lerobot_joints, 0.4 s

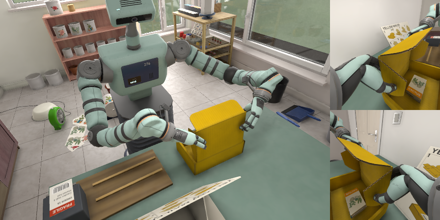R joints 64 20 -21 88 85 -86 56, 582 43 944, -23 56 -80, 88 47 8, 45, tips 13 10 104, 18 68 105, 4 67 105. L joints 49 53 -7 85 122 -92 32, 580 243 944, -22 -57 -79, -88 46 -8, 45, tips 13 -11 104, 17 -68 105, 3 -68 105. Torso joints 174. Base. Camera 1004 -216 1467, -75 27 -60, 41 91 -9
{"right_j1.pos": 64.2, "right_j2.pos": 20.0, "right_j3.pos": -21.2, "right_j4.pos": 88.4, "right_j5.pos": 84.6, "right_j6.pos": -86.1, "right_j7.pos": 56.3, "right_grip.pos": 55, "right_thumb_x.pos": 12.7, "right_thumb_y.pos": 10.2, "right_thumb_z.pos": 104.0, "right_index_x.pos": 17.6, "right_index_y.pos": 67.6, "right_index_z.pos": 105.5, "right_middle_x.pos": 3.7, "right_middle_y.pos": 67.1, "right_middle_z.pos": 105.3, "left_j1.pos": 49.4, "left_j2.pos": 52.6, "left_j3.pos": -7.0, "left_j4.pos": 85.5, "left_j5.pos": 121.7, "left_j6.pos": -91.7, "left_j7.pos": 32.1, "left_grip.pos": 56, "left_thumb_x.pos": 13.2, "left_thumb_y.pos": -10.5, "left_thumb_z.pos": 104.5, "left_index_x.pos": 17.5, "left_index_y.pos": -68.0, "left_index_z.pos": 105.0, "left_middle_x.pos": 3.2, "left_middle_y.pos": -68.2, "left_middle_z.pos": 105.0, "t1.pos": 173.7, "forward.pos": 0.0, "left.pos": 0.0, "turn_left.pos": 0.0}

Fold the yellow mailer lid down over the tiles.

{"right_j1.pos": 53.0, "right_j2.pos": 18.9, "right_j3.pos": -20.7, "right_j4.pos": 102.0, "right_j5.pos": 71.9, "right_j6.pos": -74.9, "right_j7.pos": 46.1, "right_grip.pos": 53, "right_thumb_x.pos": 14.8, "right_thumb_y.pos": 12.2, "right_thumb_z.pos": 103.8, "right_index_x.pos": 17.6, "right_index_y.pos": 67.3, "right_index_z.pos": 105.5, "right_middle_x.pos": 3.7, "right_middle_y.pos": 67.3, "right_middle_z.pos": 105.3, "left_j1.pos": 36.2, "left_j2.pos": 47.8, "left_j3.pos": 3.6, "left_j4.pos": 97.1, "left_j5.pos": 116.5, "left_j6.pos": -82.3, "left_j7.pos": 18.2, "left_grip.pos": 53, "left_thumb_x.pos": 14.6, "left_thumb_y.pos": -12.8, "left_thumb_z.pos": 104.5, "left_index_x.pos": 17.5, "left_index_y.pos": -68.0, "left_index_z.pos": 105.0, "left_middle_x.pos": 3.2, "left_middle_y.pos": -68.2, "left_middle_z.pos": 105.0, "t1.pos": 173.6, "forward.pos": 0.1, "left.pos": 0.0, "turn_left.pos": 0.0}
